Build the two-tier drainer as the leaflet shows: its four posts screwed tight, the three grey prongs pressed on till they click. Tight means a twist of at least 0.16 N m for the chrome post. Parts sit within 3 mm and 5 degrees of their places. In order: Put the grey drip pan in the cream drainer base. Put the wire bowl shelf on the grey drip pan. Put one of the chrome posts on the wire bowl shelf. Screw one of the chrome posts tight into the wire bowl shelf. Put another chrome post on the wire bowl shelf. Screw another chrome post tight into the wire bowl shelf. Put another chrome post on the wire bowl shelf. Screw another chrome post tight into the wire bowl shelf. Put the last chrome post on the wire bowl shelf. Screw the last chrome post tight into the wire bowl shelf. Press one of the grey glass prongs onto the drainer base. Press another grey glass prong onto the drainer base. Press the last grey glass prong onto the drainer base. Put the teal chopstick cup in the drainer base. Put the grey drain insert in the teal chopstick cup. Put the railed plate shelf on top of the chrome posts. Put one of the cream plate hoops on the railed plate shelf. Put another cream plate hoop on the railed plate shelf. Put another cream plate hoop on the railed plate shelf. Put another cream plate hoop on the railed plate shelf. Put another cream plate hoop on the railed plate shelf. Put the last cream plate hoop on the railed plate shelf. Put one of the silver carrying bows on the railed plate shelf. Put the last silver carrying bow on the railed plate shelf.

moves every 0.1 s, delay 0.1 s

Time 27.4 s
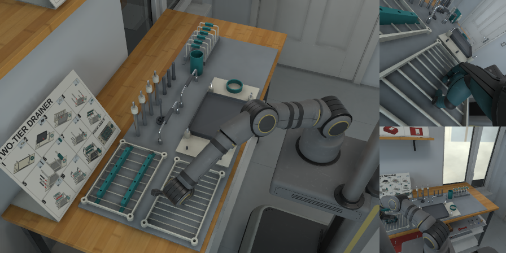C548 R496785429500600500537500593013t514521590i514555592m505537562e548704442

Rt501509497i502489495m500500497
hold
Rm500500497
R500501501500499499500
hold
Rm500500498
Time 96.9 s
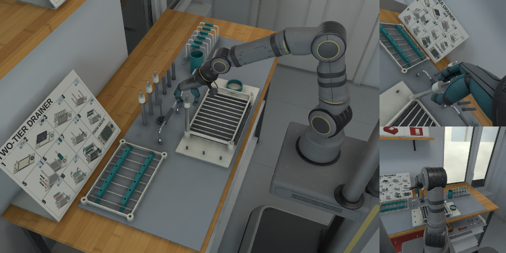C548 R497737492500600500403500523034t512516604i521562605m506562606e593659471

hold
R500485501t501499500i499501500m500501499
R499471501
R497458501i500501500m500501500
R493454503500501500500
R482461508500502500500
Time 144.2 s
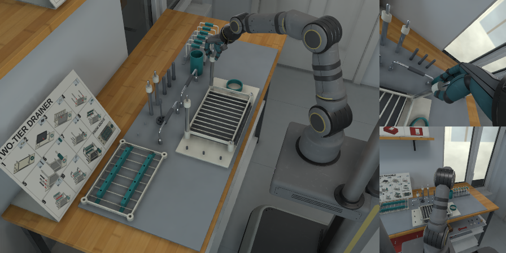C548 R521737555500600500428500569016t510525604i519553605m504553605e592664485

R500499501500512500500
Rt510527489
hold
hold
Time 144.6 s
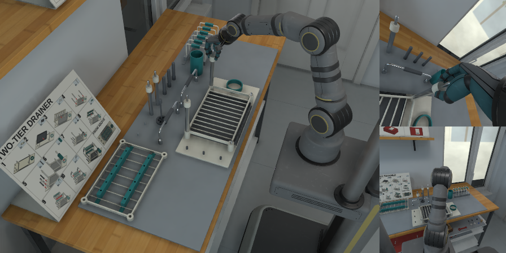C548 R521737555500600500438500579016t509525604i519553605m504553605e590663483

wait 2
Rt506515496i499493498m501493498
Rt500501500i500499500m500499500
Rt500499500i500501500m500501500
R501500501t500499500i500502500m499501500
Rt501499500i499502500m499502500
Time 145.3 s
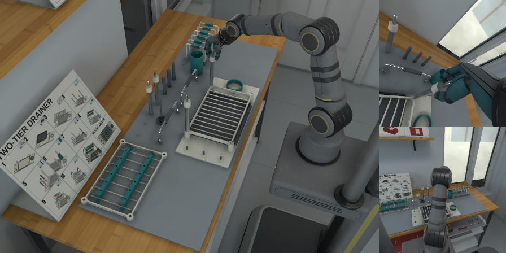C548 R521737555500600500439500579019t508523604i520554605m504554605e590663483

Rt501498500i499502500m500503500
Rt502493500i500508500m500507500
Rt503494500m501506500
Ri501505500
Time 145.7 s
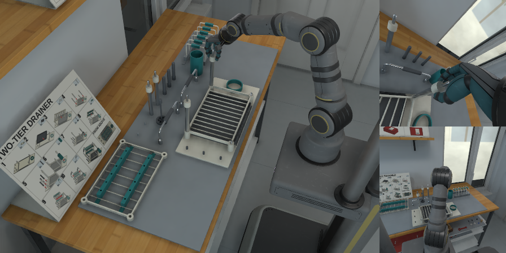C548 R522737555500600500439500579026t509520604i519558605m504558605e590663483

Rt502499500
hold
Rm501500500
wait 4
R500501500
hold
hold
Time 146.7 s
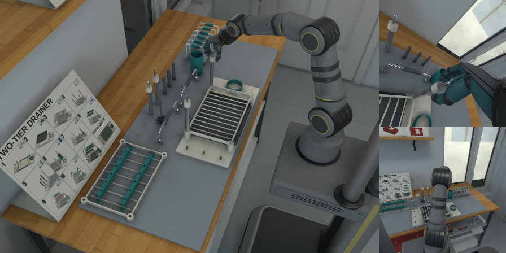C548 R521737555500600500439500579034t512516604i520563605m506562605e590663483

hold
hold
R499486500t501499500m500501500
R498472500
R493462497500499500500
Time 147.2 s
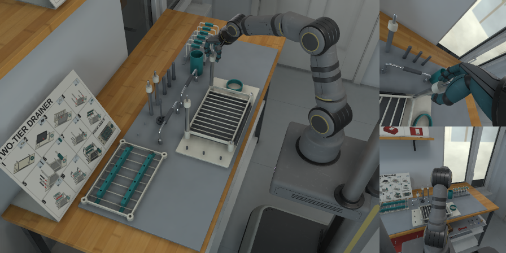C548 R521737555500600500439500579034t512516604i520563605m506562605e590663483

R486462493500498500500
R472472486500496500500
R458483479500495500500
R446495473500493500500
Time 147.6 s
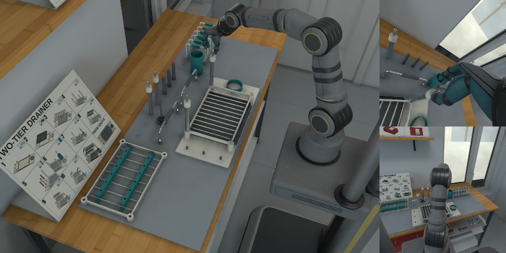C548 R518726554500600500438500578035t513515604i520563605m506563605e591662481

R439502469500492500500
R436506467500491500500
R435508466500491500500
R435508466500491500500
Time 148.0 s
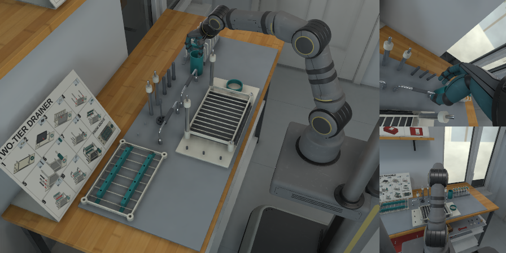C548 R501725545500600500432501573035t513515604i520563605m506563605e583666482

R434508466500491500500
R434508466500492501500
R435509467500492501500
R441510469500492501500
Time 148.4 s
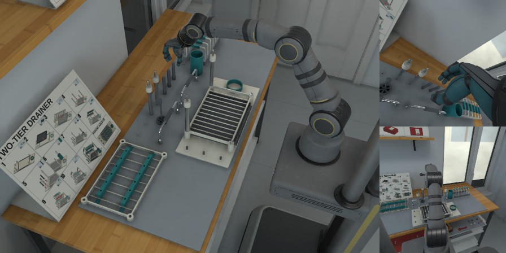C548 R482728535501600500426501567035t513515604i520563605m506563605e572673484

R448512473501493501500
R461515479501494501500
R473519486
R484521492
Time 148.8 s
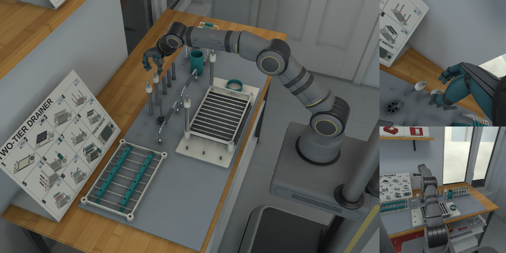C548 R466730527501600500421501562035t513515604i520563605m506563605e560684484

R492520496500499500500
R496515499
hold
hold
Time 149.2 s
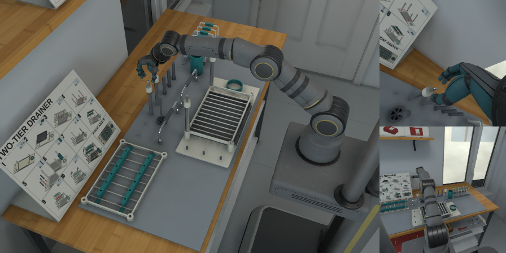C548 R461737524501600500420500560035t513515604i520563605m506563605e557688483

hold
hold
R501508500
R501516500
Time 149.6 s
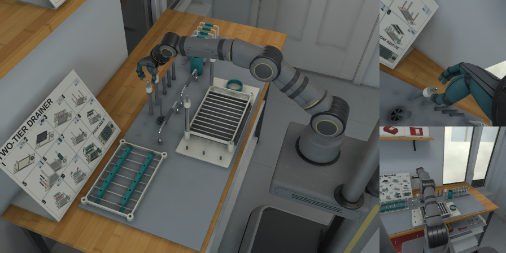C548 R461738524501600500420500559035t513515604i520563605m506563605e557688483

R501523500499499501500
R501525500
R501525500
R501522500500500500500
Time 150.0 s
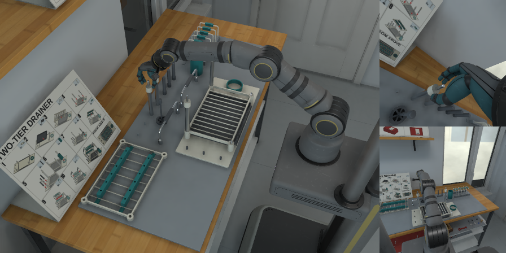C548 R461743524500600500419500559035t513515604i520563605m506563605e557688484

R501515500
hold
hold
Rt500502500i500497500m500497500
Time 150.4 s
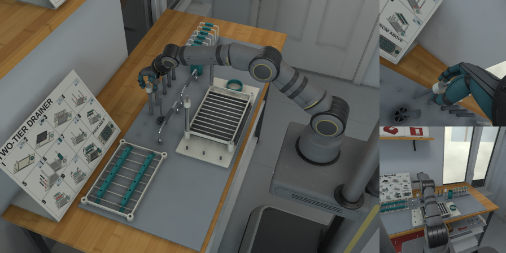C548 R461749524500600500419500559035t513515604i520563605m506563605e556689484

Rt500505500i500495500m500494500
Ri500494500
Rt500504500i500494500m500494500
Rt500503501i500494500m500494500
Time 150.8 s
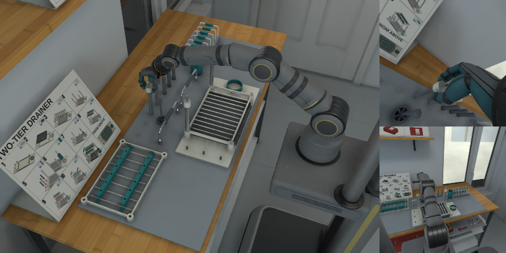C548 R461749524500600500419500559026t513519604i520557606m506558606e556689484

Rt500503501i500494500m500494500
Rt500504500i500494500m500494500
R500500501t500500499m500500499
Rt500509498i499497499m499496498
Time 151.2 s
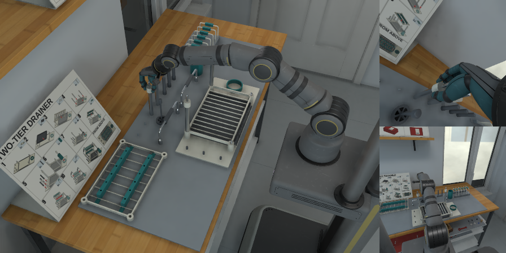C548 R461749524500600500419500559019t513520605i520552606m506552606e556689484

Rt501517495i499494497m499493496
Rt502520495i498493497m499492497
Rt501515496i499494498m500494498
hold
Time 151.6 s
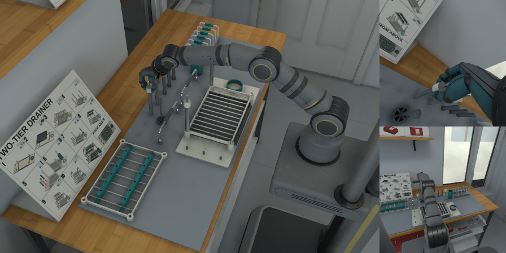C548 R461749524500600500419500559017t513522604i520551605m505552605e556689484

Rm500493497
hold
hold
R501484500
R501468500
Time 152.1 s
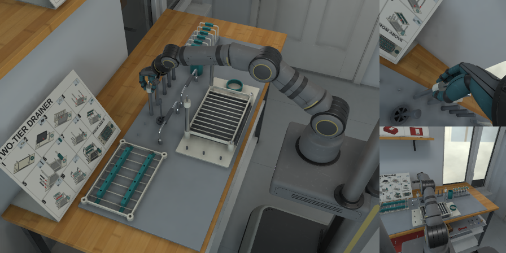C548 R461749524500600500419500559017t513522604i520552605m505553605e556689484

R501449501i498493497
R504440501t501515496
R512441503500499500500t502517495i498492497m500492497
R522448504500498500500t502519494i499491497m500491496
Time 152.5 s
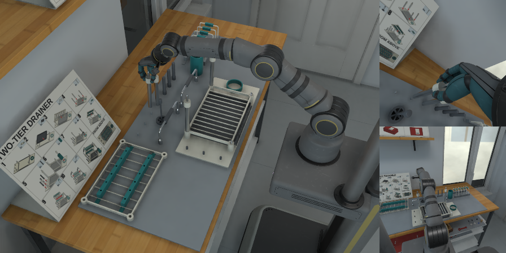C548 R461736524500600500419500559017t513522604i520552605m505552605e557687483

R538462506500497500500e536462502
R551476508500496500500e547455501
R562487510500495500500
R569495510500495500500
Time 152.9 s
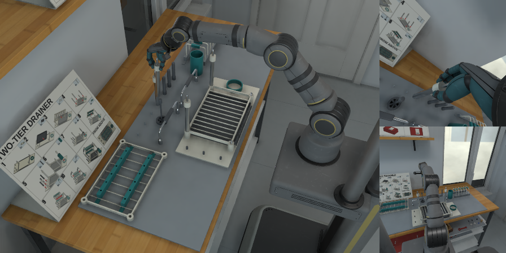C548 R470725526500600500418500557017t513523604i520551605m506552605e566678484

R572499510500495500500
R575501511500495499500
R575502512500494499500
R575502512499494499500
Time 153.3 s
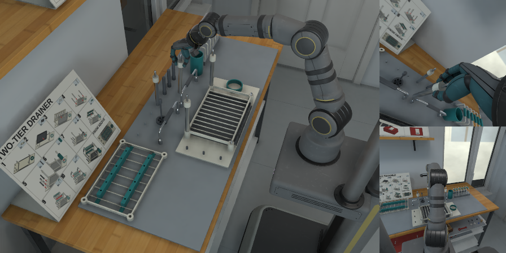C548 R493724529499600500415499552017t513523604i520551605m506552605e583665481

R575502512499494499500
R574502512500495499500
R574502512500495499500
R574502512500495499500
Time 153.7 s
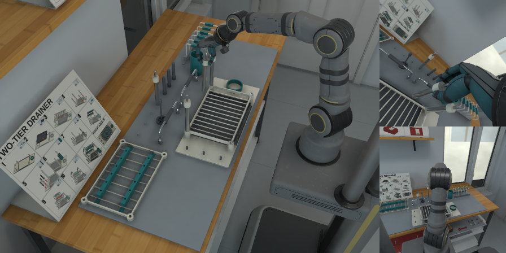C548 R516724533500600500412499547017t513523604i520551605m506552605e597659474

R574501513499494500500
R574501513499494500500
R573501513499494500500
R570501512500495500500
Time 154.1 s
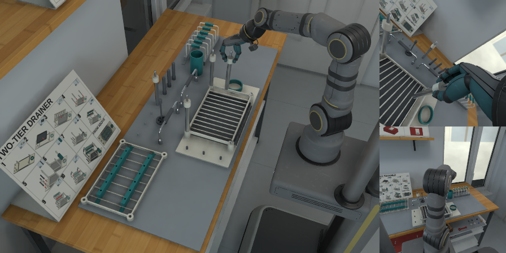C548 R538725536500600500409500542017t513523604i520551605m506552605e604657466

R561504510500495500500
R550507508
R535512506
R523516504499498500500
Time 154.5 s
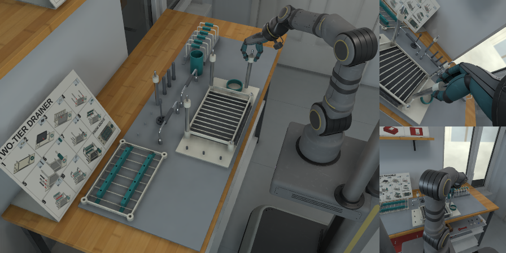C548 R555726539499600501407499538017t513523604i520551605m506552605e607657462

R513518503
R507519502
R503514502500500499500
hold
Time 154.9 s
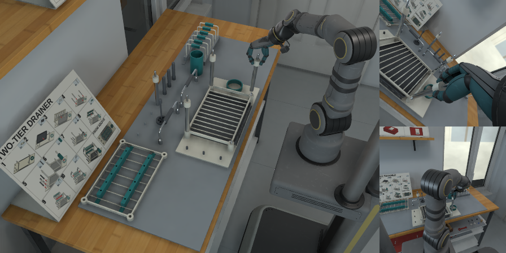C548 R561732540499600500407499536017t513523604i520551605m506552605e607657463

hold
R499501500
hold
hold
hold
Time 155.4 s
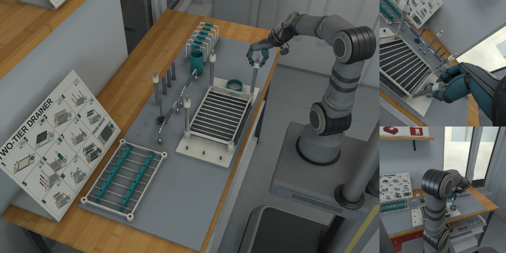C548 R561733540500600500407500536017t513523604i520551605m506552605e607657464

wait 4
R500500501
R500501502
R500502503
R500503502
R500504502
R500506501
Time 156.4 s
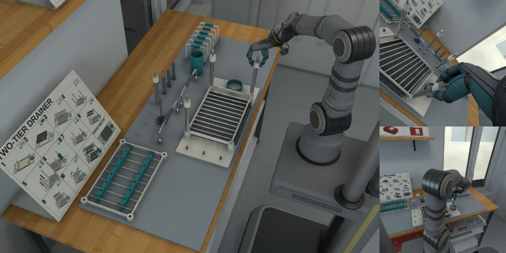C548 R561734541500600500407500536017t513523604i520551605m506552605e607657465

R499506500t503519494i498490497m499490496
R498507499501500499500
R497506498502500499500
R496507497503500498500
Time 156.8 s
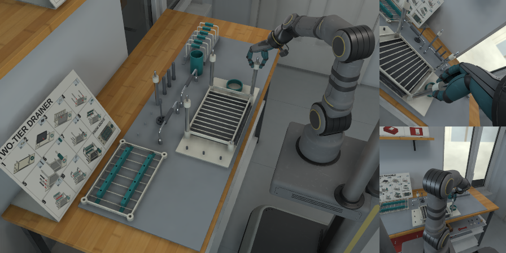C548 R561735541500600500407500536017t513523604i520551605m505552605e607657465

hold
hold
R500499501499500500500
hold
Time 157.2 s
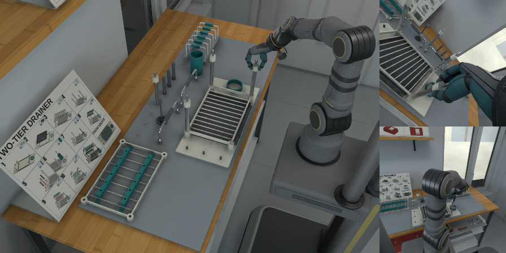C548 R561737540502600503407501536016t514523604i520552605m505552605e607657465

hold
hold
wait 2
R501500501500500501500
R502500501499502502500
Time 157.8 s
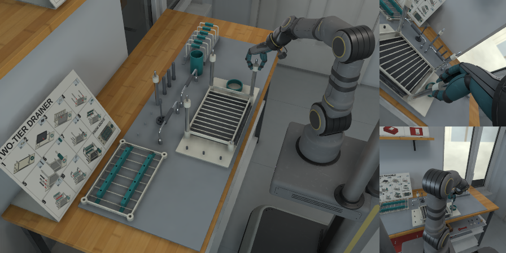C548 R561737540501600501407501536016t514523604i521552605m505552605e607657465

R502500500499512502500
R502500500499525501500t500519494m500491496
R502500500499539500500
R502500500499548500500
